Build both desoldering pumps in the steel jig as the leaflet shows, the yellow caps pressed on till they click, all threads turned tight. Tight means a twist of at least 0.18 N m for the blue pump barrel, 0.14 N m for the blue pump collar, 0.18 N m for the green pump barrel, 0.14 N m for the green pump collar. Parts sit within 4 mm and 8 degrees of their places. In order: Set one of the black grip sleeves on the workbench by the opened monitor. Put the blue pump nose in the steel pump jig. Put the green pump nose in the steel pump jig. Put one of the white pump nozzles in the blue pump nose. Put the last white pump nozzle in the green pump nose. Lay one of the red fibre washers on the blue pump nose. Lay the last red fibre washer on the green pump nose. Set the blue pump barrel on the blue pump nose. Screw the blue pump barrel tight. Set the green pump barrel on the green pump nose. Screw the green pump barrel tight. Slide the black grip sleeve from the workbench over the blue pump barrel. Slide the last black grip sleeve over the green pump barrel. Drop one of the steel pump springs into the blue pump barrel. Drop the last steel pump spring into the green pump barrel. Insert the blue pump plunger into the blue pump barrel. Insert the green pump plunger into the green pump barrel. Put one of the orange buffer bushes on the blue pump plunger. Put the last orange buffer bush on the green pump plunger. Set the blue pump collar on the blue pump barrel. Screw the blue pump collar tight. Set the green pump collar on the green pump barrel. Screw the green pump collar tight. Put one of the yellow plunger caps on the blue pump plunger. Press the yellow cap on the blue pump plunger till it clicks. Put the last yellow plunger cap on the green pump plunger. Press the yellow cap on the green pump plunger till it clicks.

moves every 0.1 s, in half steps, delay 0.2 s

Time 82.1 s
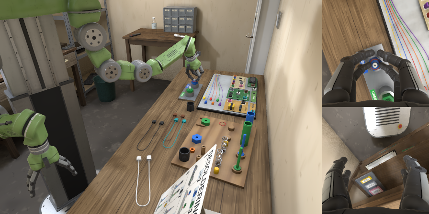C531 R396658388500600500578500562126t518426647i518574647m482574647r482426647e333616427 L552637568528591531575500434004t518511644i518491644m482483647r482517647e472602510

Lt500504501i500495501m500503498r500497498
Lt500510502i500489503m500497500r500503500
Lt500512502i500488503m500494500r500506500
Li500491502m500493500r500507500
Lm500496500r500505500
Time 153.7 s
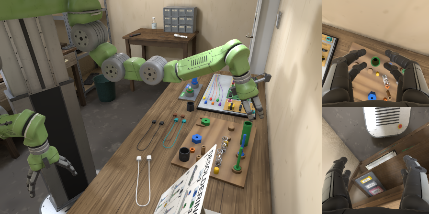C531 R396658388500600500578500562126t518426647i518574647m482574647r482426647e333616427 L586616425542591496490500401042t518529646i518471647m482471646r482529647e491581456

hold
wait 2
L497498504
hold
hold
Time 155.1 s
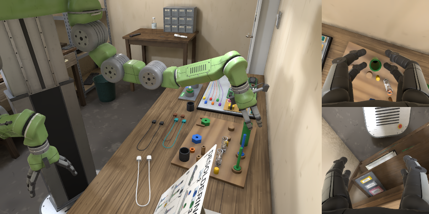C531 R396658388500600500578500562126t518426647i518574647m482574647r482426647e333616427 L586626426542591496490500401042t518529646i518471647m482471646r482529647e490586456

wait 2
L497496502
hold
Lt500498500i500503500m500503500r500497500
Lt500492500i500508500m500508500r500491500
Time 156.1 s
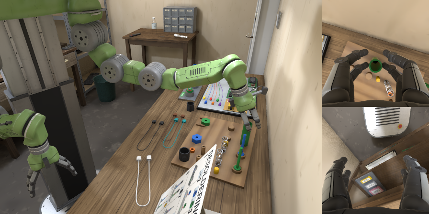C531 R396658388500600500578500562126t518426647i518574647m482574647r482426647e333616427 L586627426542591496490500401029t518523646i518478646m482478646r482522646e490587457

Li500499501m500500501r500499500
Lt500495499i500508498m500509498r500491497
Lt500490496i500516494m500518493r500482493
Lt500486494i500521491m500524490r500477490
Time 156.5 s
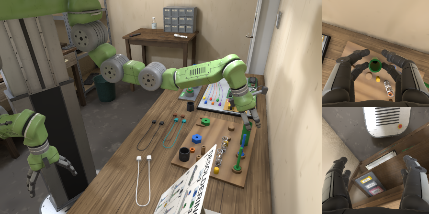C531 R396658388500600500578500562126t518426647i518574647m482574647r482426647e333616427 L586627426542591496490500401024t518520646i518480646m482478647r482522647e490587457

L498496501t500490496i500515493
L498486501t500496499i500506498m500521492r500478492
L497476499t500510505i500484507m500502501r500498501
L497466499
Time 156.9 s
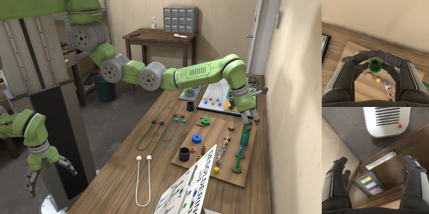C531 R396658388500600500578500562126t518426647i518574647m482574647r482426647e333616427 L586626426542591496490500401000t518509642i518497640m482479646r482521646e490586457

L496460505i500487505
L490452519500496500500m500505500r500495500
L482448538500492500500m500505499r500495499
L471458562500488500500m500506498r500494498
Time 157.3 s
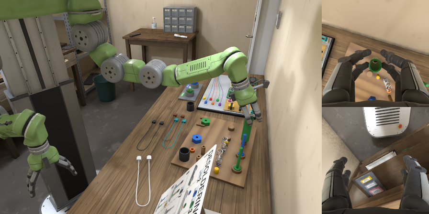C531 R396658388500600500578500562126t518426647i518574647m482574647r482426647e333616427 L586618428542590496491500400021t518519647i518482646m482478648r482522648e490583457

L462476583501484502500m500506498
L458486597501480502500m500507498r500493498
L457488600500480500500
L457490600501480502500m500508498r500492498
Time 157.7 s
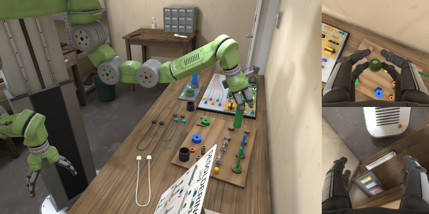C531 R396658388500600500578500562126t518426647i518574647m482574647r482426647e333616427 L578611447543590501504500400021t518519647i518482646m482478648r482522647e485587464

L455492600501478502500
L456494602501478502500m500509497r500491497
L456494602501478502500
L456494602501478502500r500490497
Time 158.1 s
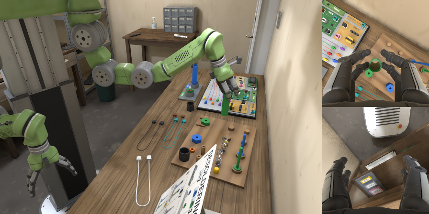C531 R396658388500600500578500562126t518426647i518574647m482574647r482426647e333616427 L569610468542590508519499402021t518519647i518482646m482479647r482521647e477592473

L455494600503480501500m500510497
L455494600503480501500r500489497
L456494602501478502500m500511496
L456494602501478502500
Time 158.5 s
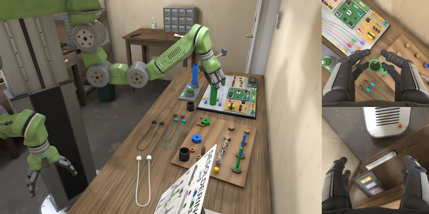C531 R396658388500600500578500562126t518426647i518574647m482574647r482426647e333616427 L560609490541590514534500406021t518519647i518482646m482479647r482521647e471595481

L455496600501480502500r500488496
L457494600501480502500m500511496
L456494602501478502500m500512496r500487496
L458492601500478500500
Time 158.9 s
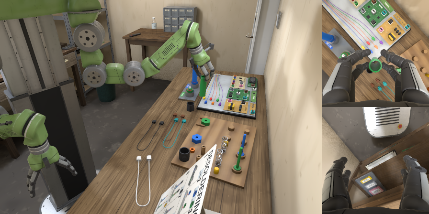C531 R396658388500600500578500562126t518426647i518574647m482574647r482426647e333616427 L552608509538591519546500411021t518519647i518482646m482479647r482521647e465595488

L458494597500480500500m500513496r500486495
L461496586503482501500
L466500571503484501500
L480510546m500514496r500485495
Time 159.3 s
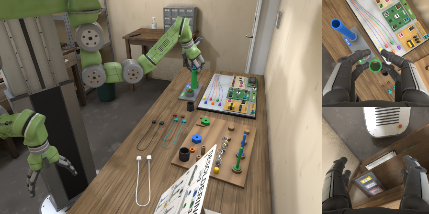C531 R396658389500600500578500562126t518426647i518574647m482574647r482426647e333616427 L543607530535591524558500419021t518519647i518482646m482479647r482521647e462595495

L489520522500496500500
L495516507m500515495
Lr500484495
L497498499m500516495
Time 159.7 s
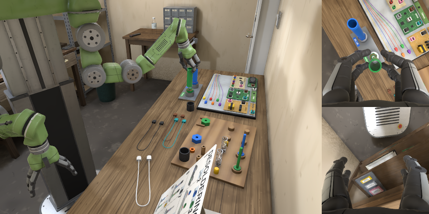C531 R396658389500600500578500562126t518426647i518574647m482574647r482426647e333616427 L540610537533591526562500422021t518519647i518482646m482479647r482521647e461597497

hold
Lr500484494
Lm500517494r500483494
hold
L498498497m500518494
Lr500482494
L497498499500498500500
Lm500519494
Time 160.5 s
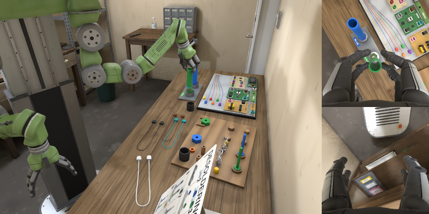C531 R396658388500600500578500562126t518426647i518574647m482574647r482426647e333616427 L540610537533591526562500422021t518519647i518482646m482479647r482521647e461597496

L499498498500500500500r500481493
L500498500
L502500512m500520493
L505502522
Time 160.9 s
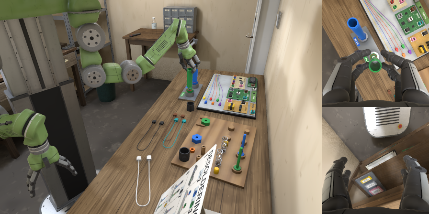C531 R396658388500600500578500562126t518426647i518574647m482574647r482426647e333616427 L541611537533591526562500422021t518519647i518482646m482479647r482521647e461597497

L505506518r500480493
L502510508
L498514501m500521492r500479492
L497512499
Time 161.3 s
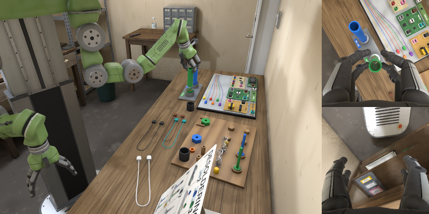C531 R396658389500600500578500562126t518426647i518574647m482574647r482426647e333616427 L542612540533591526562500422021t518519647i518482646m482479647r482521647e462598498

L497506499
hold
Lm500522491r500478491
hold
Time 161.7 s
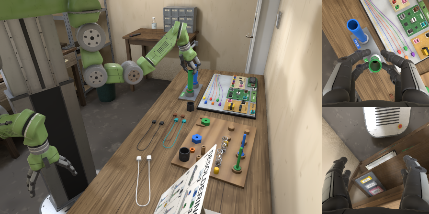C531 R396658389500600500578500562126t518426647i518574647m482574647r482426647e333616427 L542614540533591526562500422021t518519647i518482646m482479647r482521647e462599498

L497498499
L497500499m500522491r500477491
L497504499m500523491
L497506499
L497506499
Lr500476490
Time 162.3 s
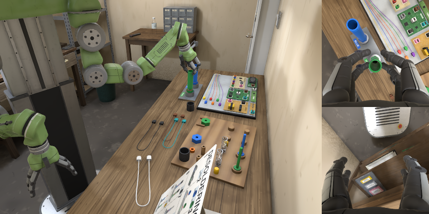C531 R396658388500600500578500562126t518426647i518574647m482574647r482426647e333616427 L542615540533591526562500422021t518519647i518482646m482480647r482521647e461599498

Lm500524490
hold
Lr500475490
Lt500503500i500496500m500521491r500478491
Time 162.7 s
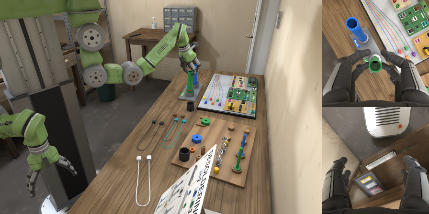C531 R396658388500600500578500562126t518426647i518574647m482574647r482426647e333616427 L542616540533591526562500422023t518520647i518481646m482480647r482521647e461600498

Lt500509500i500491500m500515492r500484492
Lt500514500i500486500m500508494r500492494
Li500488500m500505495r500495495
Li500492500m500503496r500497496
Lm500500498r500499498
Lt500501500m500498500r500501500
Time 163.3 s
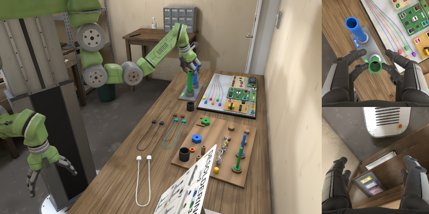C531 R396658388500600500578500562126t518426647i518574647m482574647r482426647e333616427 L542616540533591526562500422048t518533647i518468646m482478644r482522644e461600498

Lm500497501r500504501
Lm500495502r500506502
Lm500492502r500509502
Lm500492502r500508502
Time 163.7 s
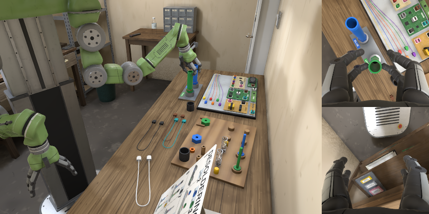C531 R396658388500600500578500562126t518426647i518574647m482574647r482426647e333616427 L542616540533591526562500422052t518534647i518466646m482475644r482525644e461600498

Lm500494502r500506502
Lm500496501
hold
Lr500501500
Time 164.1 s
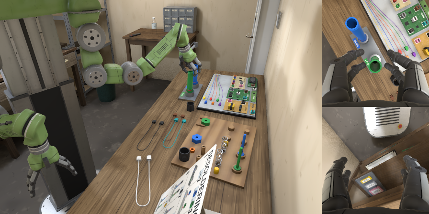C531 R396658388500600500578500562126t518426647i518574647m482574647r482426647e333616427 L542616540533591526562500422052t518534647i518466646m482466646r482534647e461600498

L497498499499500503500t500497500i500503500m500503500r500497500
L496500497492500511500t500495500i500505500m500505500r500495500
L495504496482500521500t500495500r500495500
L493508495471500534500t500495500i500505500m500505500r500495500
L490510494464494543500t500498500i500503500m500503500
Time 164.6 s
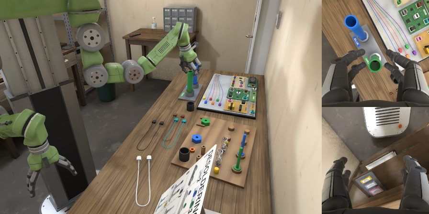C531 R396658388500600500578500562126t518426647i518574647m482574647r482426647e333616427 L541617540525595521562500422044t518530647i518470646m482470646r482530647e464595500

Re500502500 L491504496469464531500t500493498i500510498m500510498r500489497e541420528
Re500504500 L494502497480430518500t500498500i500502500m500502500r500497500e522444515
L494500497490410508500t500500501r500501500
L494500497497402502500t500502501i500497501m500497501
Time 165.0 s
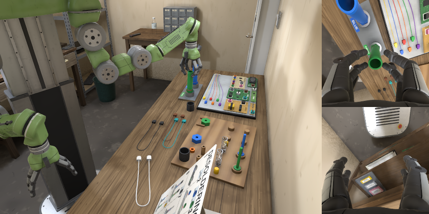C531 R397658389500600500578500562126t518426647i518574647m482574647r482426647e333616427 L539618539501600501581500441031t518524646i518477646m482477645r482522645e473580505

L496498497499400498500
L499498498500400500500
L500500500500400500500
L498500501500400500500
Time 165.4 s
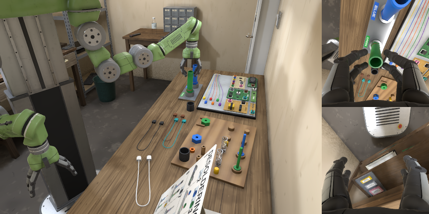C531 R396658388500600500578500562126t518426647i518574647m482574647r482426647e333616427 L539618538500600500599500511036t518526647i518474646m482474646r482526646e474582506

L497498499500402500500
L497496499500400500500
L497498499500400500500
L497498499500400500500
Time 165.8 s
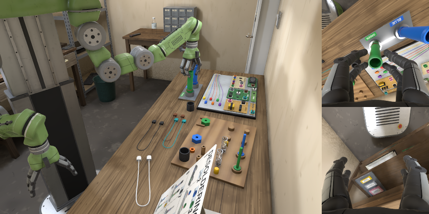C531 R396658388500600500578500562126t518426647i518574647m482574647r482426647e333616427 L539619538500600500565500576036t518526647i518474647m482474646r482526646e475584507

L497498499500400500500
L499498498500400500500
L498498501500400500500
L498498501500400500500
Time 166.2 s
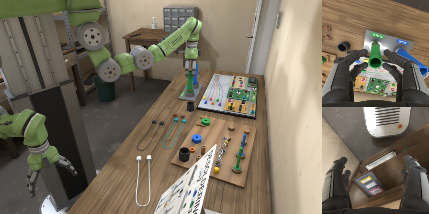C531 R396658388500600500578500562126t518426647i518574647m482574647r482426647e333616427 L539619538500600500496500600036t518526647i518474647m482474646r482526646e475584506

L497498499500400500500
L497498499500400500500
L497498499500398500500
L497498499500400500500
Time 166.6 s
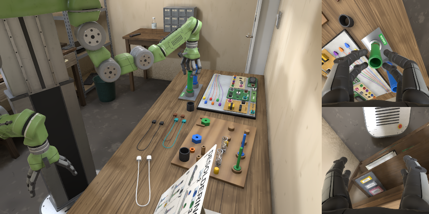C531 R396658388500600500578500562126t518426647i518574647m482574647r482426647e333616427 L539619538500600500429500571036t518526647i518474647m482474646r482526646e475584506

L497498499500406500500
L497500499500414500500
L497498499499434498500
L499498498499456498500
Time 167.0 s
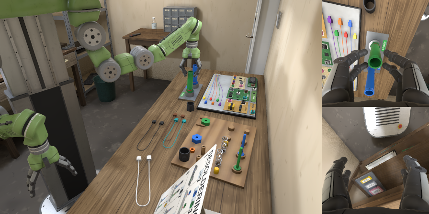C531 R396658388500600500578500562126t518426647i518574647m482574647r482426647e333616427 L539619538500600500400500508036t518526647i518474647m482474646r482526646e475584506

L498498501500476500500
hold
L497498499
hold
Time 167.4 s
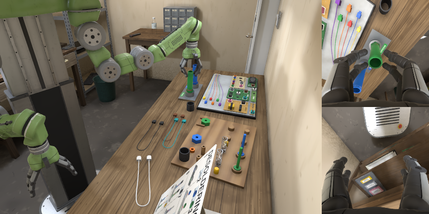C531 R396658388500600500578500562126t518426647i518574647m482574647r482426647e333616427 L539619538500600500401500487036t518526647i518474647m482474646r482526646e475584507

Lt500497500i500503500m500502500r500498500
Lt500491500i500508500m500508500r500492500
Lt500488500i500512500m500512500r500489500
Lt500489500i500512500m500512500r500489500
Lt500494500i500505500m500505500r500495500
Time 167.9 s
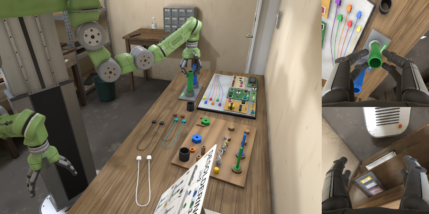C531 R396658388500600500578500562126t518426647i518574647m482574647r482426647e333616427 L539619538500600500401500487018t518516647i518483647m482482647r482518646e475584507

Lt500497500i500504500m500505500r500495500
Lt500497498i500505498m500505498r500496498
Lt500490496i500514494m500514494r500487495
L497498499500506500500t500485492i500521489m500521489r500480490
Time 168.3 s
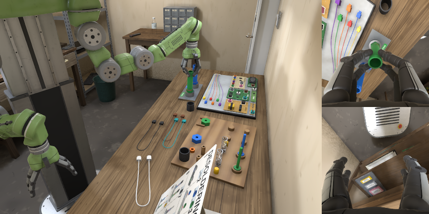C531 R396658388500600500578500562126t518426647i518574647m482574647r482426647e333616427 L539619538500600500401500487009t518512647i518487647m482487647r482514646e475584507

Re500502500 L497500499500532500500t500484493i500522489m500522489r500479490e494484497
L498500501500564500500m500520490
L497498499499590498500
L497498499500606500500
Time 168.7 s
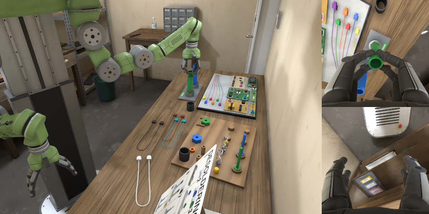C531 R396658388500600500578500562126t518426647i518574647m482574647r482426647e333617427 L539619538500600500401500511001t519508645i518491645m482491644r482510645e474581506

L497498499502612499500t499488494i500518491m500517492r500483492
L499498498500614500500t499489495i500517492m500516493r500484493
L499498498500614500500t499490495i500516493m500515493r500485493
L498498501500614500500t499491496i500515494m500514494r500486494
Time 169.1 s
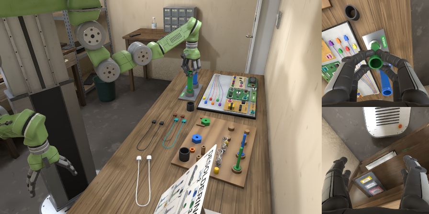C531 R396658388500600500578500562126t518426647i518574647m482574647r482426647e333617427 L539619538500600500440500580001t519508645i518491645m482491645r482510645e473577505

L497498499500612500500i500514494m500513494r500487494e497494499
L497498499500612500500t499492496i500513494m500512495r500488495
L497498499500614500500t499493496i500512494m500511495r500489495e500500500
L497498499500614500500t499493497i500511495m500510496r500490496e501506502
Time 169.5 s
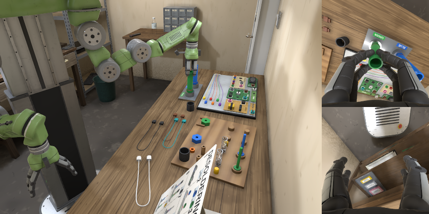C531 R396658388500600500578500562126t518426647i518574647m482574647r482426647e333617427 L539619538499600500520500598002t519509645i518491645m482491645r482510645e472574505

L497498499500614500500t499493497e501508502
L497498499500614500500t499492497i500512495m500512495r500488495
L497498499499614498500e500498500
Re499492498 L497498499499614498500e501506502
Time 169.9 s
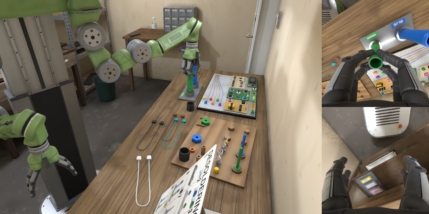C531 R396658388500600500578500562126t518426647i518574647m482574647r482426647e333617427 L539619538499600500587501550002t519509645i518491645m482491645r482511645e472574505

L497498499500612500500t499493497i500511495m500510495r500489496e501504502
L497498499500614500500t499494497i500510496m500509496r500491496e502500499
L497498499500614500500i500509496m500508496e500500500
L498498501500610500500t499495498m500507497r500492497e500500500
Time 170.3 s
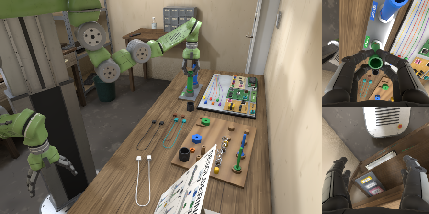C531 R396658389500600500578500562126t518426647i518574647m482574647r482426647e333616427 L539619538500600500595500468002t519509646i518490645m482491645r482511645e472575505

L500498500500600500500
L497498499499582498500t499494497i500510496m500509496r500491496e500500500
L497498499499548498500
hold
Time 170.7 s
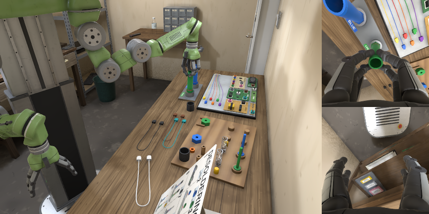C531 R396658388500600500578500562126t518426647i518574647m482574647r482426647e333617427 L539619538500600500549500413003t519509646i518490645m482490645r482511645e472575505

L497498499500502500500t499493497m500510496r500490496
Lt499492496i500512494m500511495r500488495
hold
Lt499499498i500505497m500504497r500495497
Lt499511501i500491501m500491501r500508501
Lt499519502i500482502m500481502r500517502
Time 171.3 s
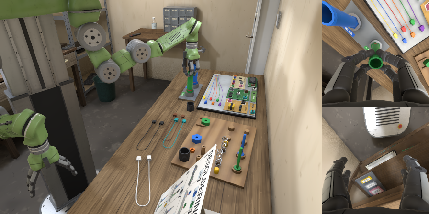C531 R396658388500600500578500562126t518426647i518574647m482574647r482426647e333617427 L539619538500600500543500410002t519509645i518491645m482491645r482511645e472575505

Lt499519502i500480502m500480502r500518502
Li500484501m500485501
Lt500504500i500493500m500494500r500506500
Li500499500m500499500r500501500
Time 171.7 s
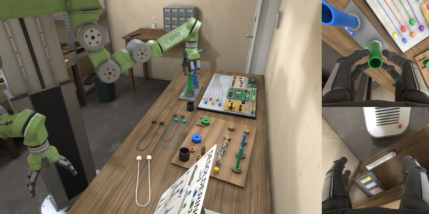C531 R396658388500600500578500562126t518426647i518574647m482574647r482426647e333617427 L539619538500600500543500410041t518529647i518472647m482472647r482528647e472575505

Lt500499500
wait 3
L497496499500470500500t500494500i500505500m500505500r500495500
L497496499500436500500
L499496498500412500500t500494500i500505500m500505500r500495500
